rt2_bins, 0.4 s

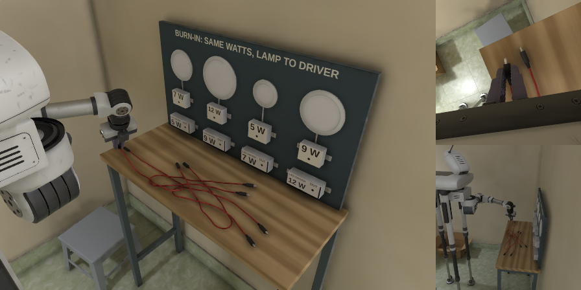R 597 355 52, 9 41 -91, 98 -20 0, 10. Base. Camera 117 -538 680, 63 55 -55, 66 -75 0

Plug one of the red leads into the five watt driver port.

0 177 102 135 128 129 28 255 128 128 128
